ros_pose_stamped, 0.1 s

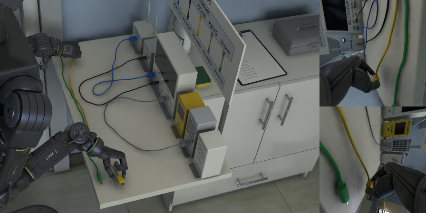R 332 -208 881, 2 -71 -70, 100 4 0, 6, tips 13 25 104, 13 51 106, 5 36 59, -8 34 53, -18 33 47. L 397 401 882, 34 63 -70, -88 48 0, 6, tips 13 -25 104, 13 -50 105, 5 -36 60, -8 -34 53, -17 -33 48. Base. Camera -112 -1128 2263, 36 60 -72, 89 -44 9
right_pose: {position: {x: 0.3316, y: -0.2084, z: 0.8805}, orientation: {x: 0.640, y: 0.666, z: -0.268, w: 0.275}}
right_gripper: {position: 0.0059}
right_thumb: {thumb_x: 0.0128, thumb_y: 0.0253, thumb_z: 0.1045}
right_index: {index_x: 0.0131, index_y: 0.0510, index_z: 0.1057}
right_middle: {middle_x: 0.0055, middle_y: 0.0365, middle_z: 0.0592}
right_ring: {ring_x: -0.0084, ring_y: 0.0335, ring_z: 0.0528}
right_little: {little_x: -0.0180, little_y: 0.0334, little_z: 0.0475}
left_pose: {position: {x: 0.3968, y: 0.4007, z: 0.8817}, orientation: {x: -0.471, y: 0.794, z: 0.198, w: 0.331}}
left_gripper: {position: 0.0058}
left_thumb: {thumb_x: 0.0126, thumb_y: -0.0248, thumb_z: 0.1044}
left_index: {index_x: 0.0133, index_y: -0.0501, index_z: 0.1054}
left_middle: {middle_x: 0.0054, middle_y: -0.0363, middle_z: 0.0599}
left_ring: {ring_x: -0.0080, ring_y: -0.0341, ring_z: 0.0528}
left_little: {little_x: -0.0173, little_y: -0.0327, little_z: 0.0481}
base: {forward: 0.0000, left: 0.0000, turn_left: 0.000}

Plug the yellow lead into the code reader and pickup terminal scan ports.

right_pose: {position: {x: 0.3468, y: -0.1954, z: 0.9122}, orientation: {x: 0.566, y: 0.730, z: -0.238, w: 0.302}}
right_gripper: {position: 0.0000}
right_thumb: {thumb_x: 0.0135, thumb_y: 0.0317, thumb_z: 0.1029}
right_index: {index_x: 0.0139, index_y: 0.0451, index_z: 0.1040}
right_middle: {middle_x: 0.0055, middle_y: 0.0365, middle_z: 0.0566}
right_ring: {ring_x: -0.0084, ring_y: 0.0335, ring_z: 0.0508}
right_little: {little_x: -0.0179, little_y: 0.0334, little_z: 0.0460}
left_pose: {position: {x: 0.4077, y: 0.3743, z: 0.9131}, orientation: {x: -0.399, y: 0.832, z: 0.168, w: 0.346}}
left_gripper: {position: 0.0000}
left_thumb: {thumb_x: 0.0131, thumb_y: -0.0312, thumb_z: 0.1027}
left_index: {index_x: 0.0139, index_y: -0.0446, index_z: 0.1036}
left_middle: {middle_x: 0.0054, middle_y: -0.0363, middle_z: 0.0575}
left_ring: {ring_x: -0.0080, ring_y: -0.0341, ring_z: 0.0508}
left_little: {little_x: -0.0174, little_y: -0.0327, little_z: 0.0461}
base: {forward: 0.0001, left: 0.0001, turn_left: 0.000}
